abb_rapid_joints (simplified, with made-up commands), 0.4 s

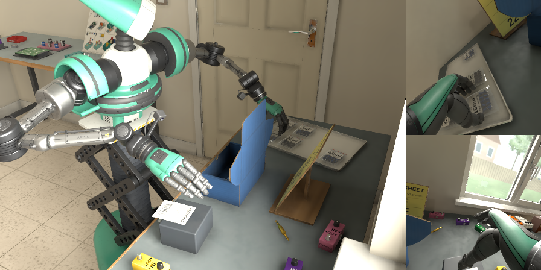R joints 57 80 -50 123 37 -42 81, 577 -261 989, 45 34 -82, 89 -26 38, 96, tips 15 -12 123, 21 106 124, 4 106 125, -13 107 122, -28 104 102. L joints -7 73 4 125 42 -60 46, 467 345 835, 4 1 -100, -99 -10 -4, 58, tips 15 -11 124, 21 -84 126, 4 -83 125, -12 -83 122, -27 -86 109. Torso joints 212. Base. Camera 1118 -869 1598, -56 67 -49, 78 62 -4
T_ROB_R: MoveAbsJ [57.4,79.6,-49.9,122.5,36.8,-42.1,81.1], v10, fine, tool0;
T_ROB_R: g_MoveTo 96.0;
T_ROB_R: Set_thumb [15.0,-12.1,123.0];
T_ROB_R: Set_index [21.1,105.7,124.2];
T_ROB_R: Set_middle [4.0,106.4,125.3];
T_ROB_R: Set_ring [-12.5,106.8,121.6];
T_ROB_R: Set_little [-28.2,104.4,102.2];
T_ROB_L: MoveAbsJ [-6.6,72.7,4.0,125.3,42.2,-60.0,45.8], v10, fine, tool0;
T_ROB_L: g_MoveTo 57.7;
T_ROB_L: Set_thumb [14.9,-10.6,124.2];
T_ROB_L: Set_index [21.0,-83.5,125.8];
T_ROB_L: Set_middle [3.8,-83.1,125.5];
T_ROB_L: Set_ring [-12.2,-83.3,121.9];
T_ROB_L: Set_little [-27.4,-85.7,109.1];
Set_torso [212.4];
Set_base [0.0,0.0,0.0];

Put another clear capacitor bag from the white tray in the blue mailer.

T_ROB_R: MoveAbsJ [57.3,79.5,-49.9,122.5,36.7,-42.0,81.1], v10, fine, tool0;
T_ROB_R: Set_thumb [14.9,-12.0,123.1];
T_ROB_R: Set_index [21.1,105.6,124.3];
T_ROB_R: Set_middle [3.9,106.3,125.3];
T_ROB_R: Set_ring [-12.6,106.7,121.6];
T_ROB_R: Set_little [-28.2,104.3,102.2];
T_ROB_L: MoveAbsJ [-5.7,71.5,1.1,124.4,39.8,-58.6,46.2], v40, fine, tool0;
T_ROB_L: g_MoveTo 48.5;
T_ROB_L: Set_thumb [14.9,-17.6,124.2];
T_ROB_L: Set_index [21.1,-79.5,125.8];
T_ROB_L: Set_middle [3.8,-78.1,125.5];
T_ROB_L: Set_ring [-12.2,-78.3,121.9];
T_ROB_L: Set_little [-27.4,-80.7,109.1];
Set_base [0.0,-0.2,0.0];
